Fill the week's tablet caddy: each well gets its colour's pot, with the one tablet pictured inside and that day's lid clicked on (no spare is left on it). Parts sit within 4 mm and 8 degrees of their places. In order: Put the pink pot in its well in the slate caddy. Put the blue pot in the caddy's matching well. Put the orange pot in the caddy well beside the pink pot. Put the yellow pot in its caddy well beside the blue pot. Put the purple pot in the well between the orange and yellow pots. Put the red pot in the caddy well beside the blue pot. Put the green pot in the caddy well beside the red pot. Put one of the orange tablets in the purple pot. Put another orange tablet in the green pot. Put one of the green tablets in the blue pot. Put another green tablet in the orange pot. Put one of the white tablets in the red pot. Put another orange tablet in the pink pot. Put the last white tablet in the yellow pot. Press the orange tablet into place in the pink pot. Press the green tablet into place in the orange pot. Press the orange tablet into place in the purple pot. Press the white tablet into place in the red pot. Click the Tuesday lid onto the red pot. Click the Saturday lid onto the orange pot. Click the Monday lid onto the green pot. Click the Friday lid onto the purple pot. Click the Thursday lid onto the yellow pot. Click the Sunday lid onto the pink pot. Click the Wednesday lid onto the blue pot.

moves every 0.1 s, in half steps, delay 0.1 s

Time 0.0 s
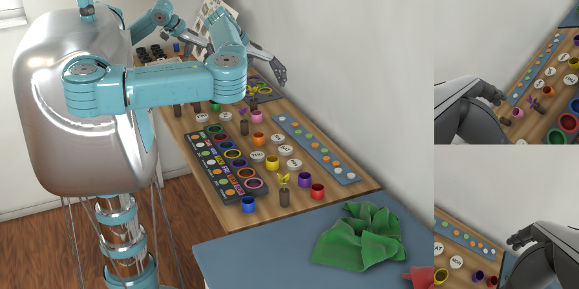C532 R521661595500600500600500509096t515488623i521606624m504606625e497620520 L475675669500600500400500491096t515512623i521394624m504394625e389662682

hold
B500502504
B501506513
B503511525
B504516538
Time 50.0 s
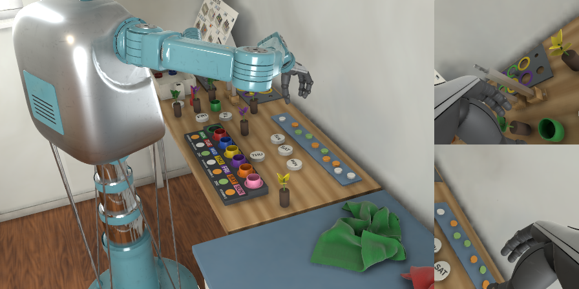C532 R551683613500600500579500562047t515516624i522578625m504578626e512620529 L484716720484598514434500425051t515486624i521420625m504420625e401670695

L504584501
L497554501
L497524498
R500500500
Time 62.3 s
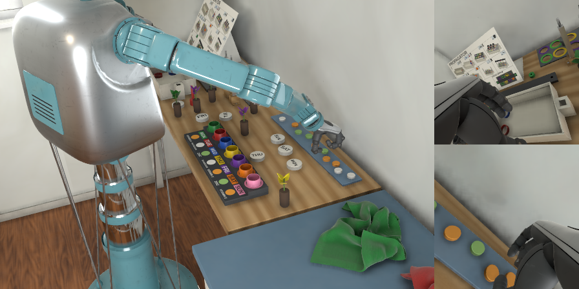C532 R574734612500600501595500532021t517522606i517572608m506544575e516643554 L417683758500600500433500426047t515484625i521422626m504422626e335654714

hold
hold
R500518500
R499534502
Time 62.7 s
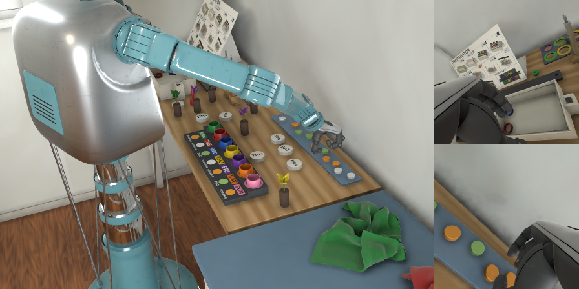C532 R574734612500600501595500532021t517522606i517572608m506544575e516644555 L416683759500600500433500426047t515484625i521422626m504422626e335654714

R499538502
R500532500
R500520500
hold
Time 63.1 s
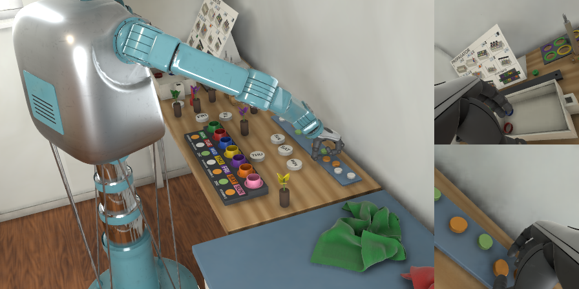C532 R573741612500600500595500532021t517522606i517572608m506544575e515648558 L416683759500600500433500426047t515484625i521422626m504422626e335654714

hold
hold
R500502500
R500506500
R500510500
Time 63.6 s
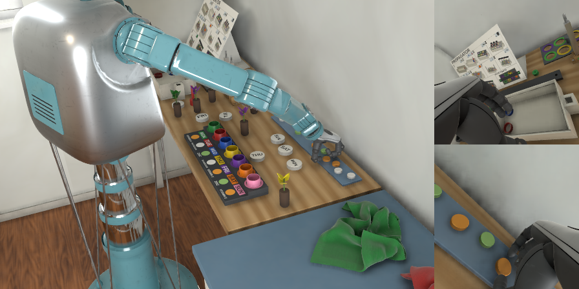C532 R574743612500600501595500532021t517522606i517572608m506544575e515649559 L416683759500600500433500426047t515484625i521422626m504422626e335654714

R500512500
R500510500
R500500500
R498498499i500502501
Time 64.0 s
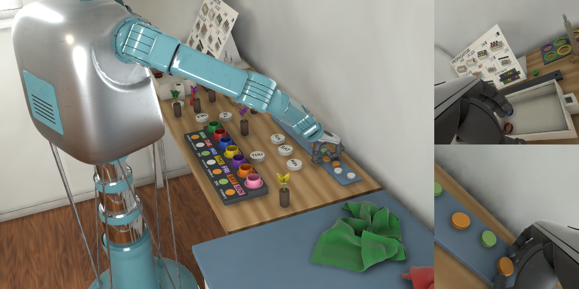C532 R574743612500600501595500532021t517522606i517571607m506544575e515650559 L416683759500600500433500426047t515484625i521422626m504422626e335654714

hold
hold
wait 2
Rt500504500i500496500
Rt500505500i500495500
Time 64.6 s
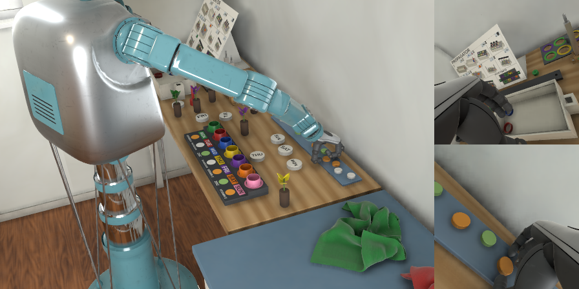C532 R573743612500600501595500532021t517522606i517572608m506544575e515649559 L416683759500600500433500426047t515484625i521422626m504422626e335654714

hold
Ri500495500
Ri500495500
Rt501501500i501495500
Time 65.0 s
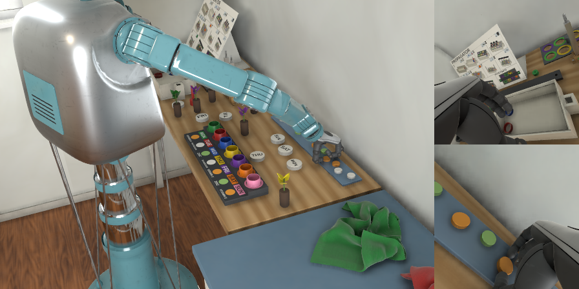C532 R574743612500600501595500532013t517527606i517566608m506544575e515649559 L416683759500600500433500426047t515484625i521422626m504422626e335654714

Rt501502500i501495500
Rt501503500i501495500
Rt500501500i500499499m500500499
Rm500500497
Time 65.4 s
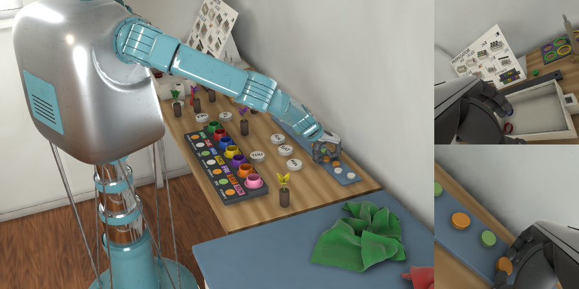C532 R574743612500600501595500532011t518528607i518563608m506544575e515649559 L416683759500600500433500426047t515484625i521422626m504422626e335654714

Ri500499498
Rt500502499i500497499m500500497
Rm500500497
hold
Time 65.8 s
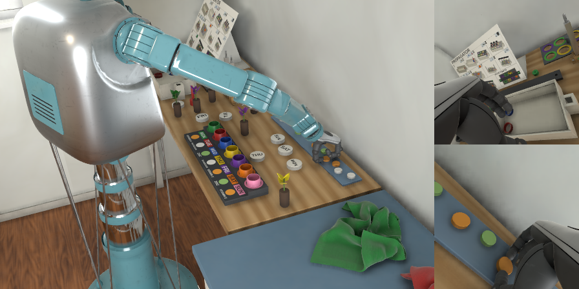C532 R574743612500600501595500532010t518528606i518563608m506544571e515649559 L416683759500600500433500426047t515484625i521422626m504422626e335654714

hold
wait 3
R500492500
R496468499500496500500
R486446500500488500500
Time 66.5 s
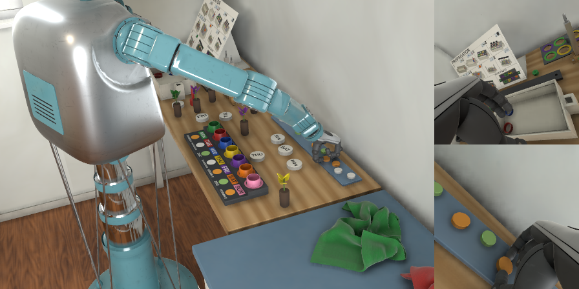C532 R573741612500600501595500532010t518528606i518563608m506544569e515648557 L416683759500600500433500426047t515484625i521422626m504422626e335654714

R461436497499480502500
R433438498499474502500
R413448496500470500500
R400458497500470500500
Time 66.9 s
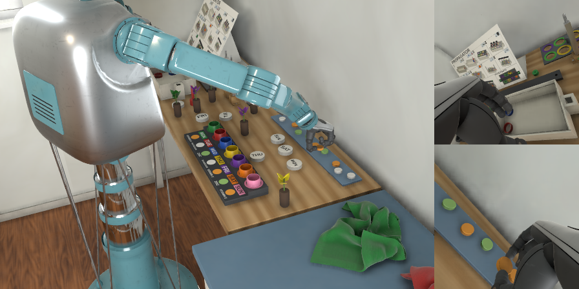C532 R563728611500600500588500547010t518528606i518563608m506544569e515638543 L416683759500600500433500426047t515484625i521422626m504422626e335654714

R393472497499470502500
R389482497501468503500
R389488497502468501500
R390494495500468500500
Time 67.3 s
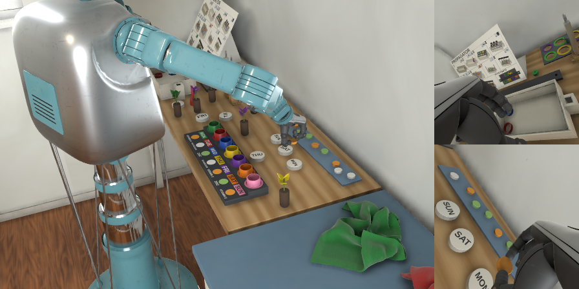C532 R540722611500600500575500566010t518528606i518563608m506544569e512634533 L416683759500600500433500426047t515484625i521422626m504422626e335654714

R390500495499470502500e492490480
R389506497499470502500
R391514496501468503500
R401524496501470503500
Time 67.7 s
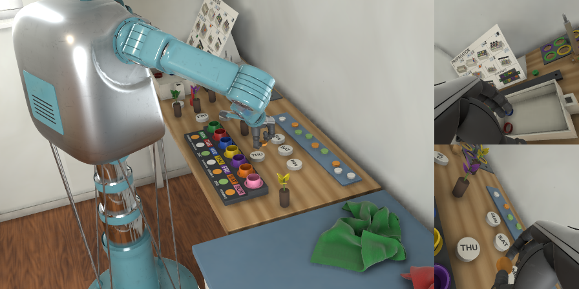C532 R517723610500600500559500581010t518528606i518563608m506544569e510634529 L416683759500600500433500426047t515484625i521422626m504422626e335654714

R426532498500476500500
R452534499500484500500
R477522499501492503500
hold
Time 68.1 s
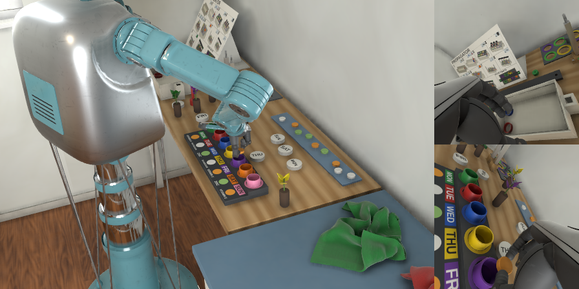C532 R502729609500600500545500589010t518528606i518563608m506544569e509638530 L416683759500600500433500426047t515484625i521422626m504422626e335654714

R500500500500500500500
hold
hold
R503508499
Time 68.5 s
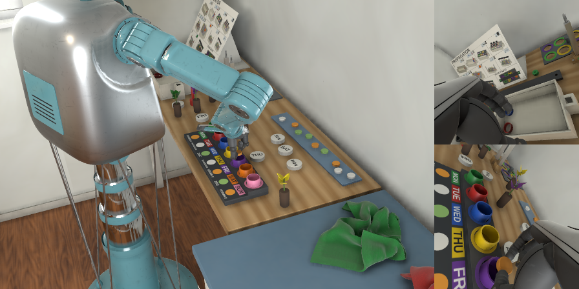C532 R502729609500600500545500589010t518528606i518563608m506544569e509638530 L416683759500600500433500426047t515484625i521422626m504422626e335654714

R503514499
R500512500
R499508502t499501499m500500499
R500506500t500501500i500499500
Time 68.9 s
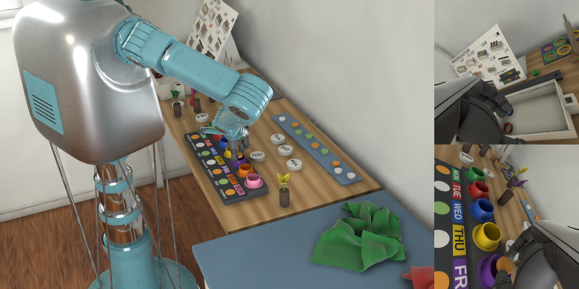C532 R502732609500600500545500589010t518528606i518563608m506544569e509640531 L416683759500600500433500426047t515484625i521422626m504422626e335654714

Rt500499500i500501500m500500501
Rt500498500m500500501
Rt500497500i500502499
Rt500497500i500503499
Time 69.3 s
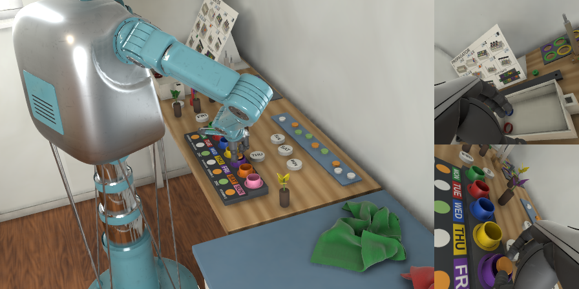C532 R502732609500600500545500589012t518527607i518565608m506544570e509640531 L416683759500600500433500426047t515484625i521422626m504422626e335654714

R502498501t499496500i499505500
R504478501500502500500t499498500m500500502
R512458503500506500500m500500503
R536456515500514500500t500501500m500500504
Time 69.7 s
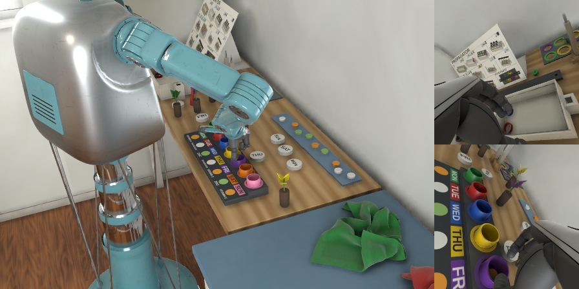C532 R504727610500600500547500588018t517524607i517569608m506544571e509638530 L416683759500600500433500426047t515484625i521422626m504422626e335654714

R564464524500522500500t500498500i500503500
R587472532500528500500
R598482538500532500500e520498535
R601490540500532500500
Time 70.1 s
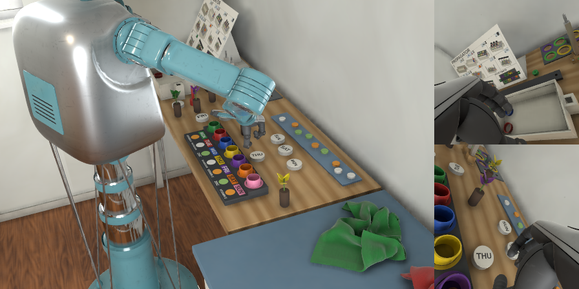C532 R520721616499600500563500578021t517522607i517572608m506544574e512636534 L416683759500600500433500426047t515484625i521422626m504422626e335654714

R602496538498532499500
R602500538498532499500
R602506538501532498500
R601512540501532498500
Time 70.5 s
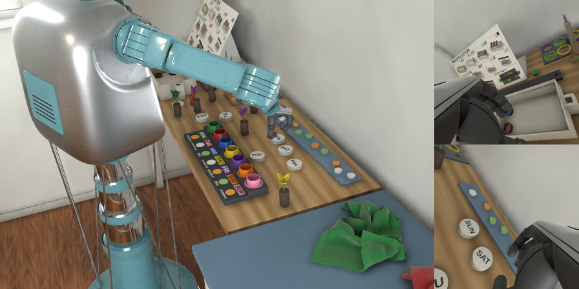C532 R542722624499600500580501561021t517522607i517572608m506544574e516639545 L416683759500600500433500426047t515484625i521422626m504422626e335654714

R599518539500532500500e513520574
R596530536500532500500e509522583
R588538534499530497500
R564548524499526497500
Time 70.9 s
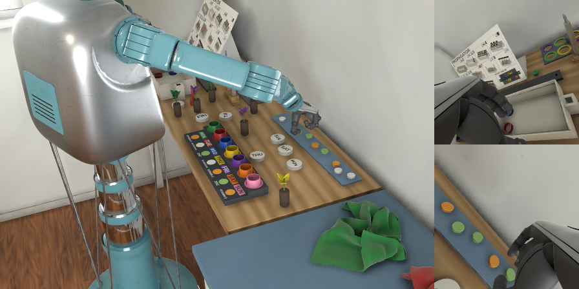C532 R563727632499600500591501540021t517522607i517572608m506544574e517644562 L416683759500600500433500426047t515484625i521422626m504422626e335654714

R537548513499520497500
R517532504
hold
R500502500501500498500
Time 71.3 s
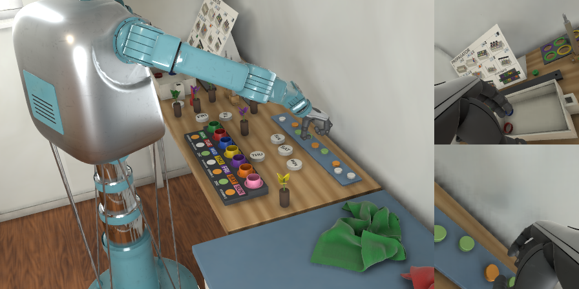C532 R568734634500600500595500532021t517522607i517572608m506544574e516649570 L416683759500600500433500426047t515484625i521422626m504422626e335654714

hold
hold
R500518500
R500536500
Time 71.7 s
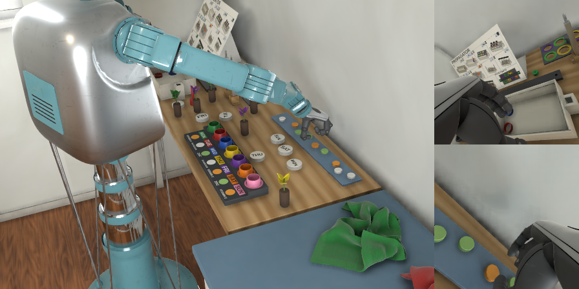C532 R568735634500600500595500532021t517522607i517572608m506544574e515649570 L416683759500600500433500426047t515484625i521422626m504422626e335654714

R500540500
R499532502t500503500i500497500
R499522502t500505500i500495500
R500512500i500495500
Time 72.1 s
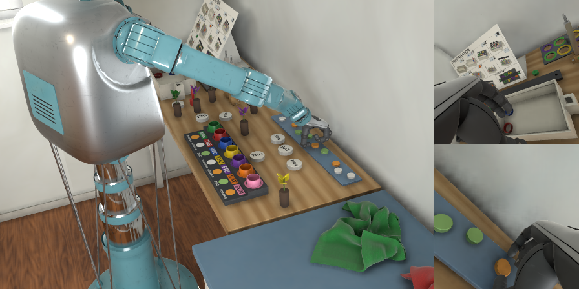C532 R568742634500600500595500532018t517524607i517570608m506544574e513654574 L416683759500600500433500426047t515484625i521422626m504422626e335654714

R500506500i501495500
Ri501495500
Rt501501500i501495500
Rt501502500i501495500
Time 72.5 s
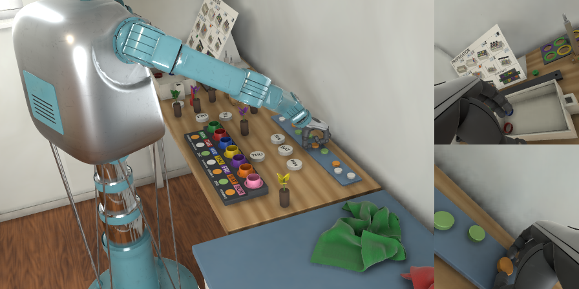C532 R568743634500600500595500532012t517527607i518564608m506544574e512654575 L416683759500600500433500426047t515484625i521422626m504422626e335654714

Rt500503500i500495500
Rt500500499i500499499
Rt500501499i500498499m500500498
R499496497m500500497
R497472493t500503499i500497499m500500497
